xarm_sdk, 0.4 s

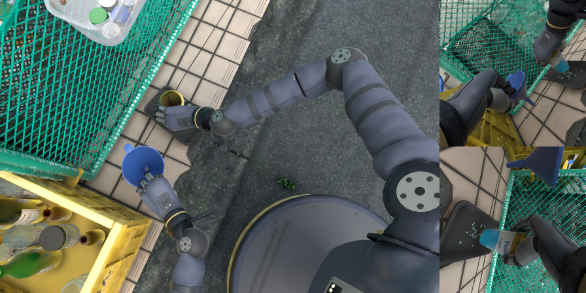R 610 -301 121, 57 -50 -65, 65 76 -2, 57, tips 14 10 124, 21 81 125, 4 83 125, -12 82 121, -27 79 109. L 550 -84 181, 53 -18 -83, -68 49 -54, 1, tips 15 -35 125, 20 -51 126, 4 -51 124, -13 -49 122, -28 -51 109. Camera 359 -84 1058, 8 -17 -98, -91 -41 0
right.set_servo_cartesian([609.7, -300.8, 120.9, -178.2, 49.2, 140.6])
right.set_gripper_position(504)
right.move_thumb(14.3, 9.9, 124.3)
right.move_index(20.7, 80.6, 125.4)
right.move_middle(3.8, 83.0, 125.2)
right.move_ring(-12.1, 81.8, 121.4)
right.move_little(-27.1, 78.7, 109.3)
left.set_servo_cartesian([550.1, -83.9, 181.3, -146.6, 8.1, -120.3])
left.set_gripper_position(13)
left.move_thumb(14.9, -34.9, 124.6)
left.move_index(20.2, -51.3, 125.8)
left.move_middle(4.2, -51.4, 124.2)
left.move_ring(-12.8, -49.5, 121.8)
left.move_little(-27.9, -50.7, 109.3)

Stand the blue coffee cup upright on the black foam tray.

right.set_servo_cartesian([609.2, -299.7, 120.5, -176.7, 49.6, 142.7])
right.set_gripper_position(371)
right.move_thumb(14.3, 21.9, 123.3)
right.move_index(20.7, 77.0, 125.2)
right.move_middle(4.0, 76.7, 124.3)
right.move_ring(-12.3, 79.9, 122.0)
right.move_little(-27.1, 79.0, 109.3)
left.set_servo_cartesian([550.0, -83.9, 181.4, -146.6, 8.1, -120.3])
left.set_gripper_position(0)
left.move_thumb(14.7, -49.4, 119.6)
left.move_index(20.2, -49.4, 124.5)
left.move_middle(4.2, -51.6, 124.2)
left.move_ring(-12.5, -46.7, 121.2)
left.move_little(-27.8, -50.6, 109.3)
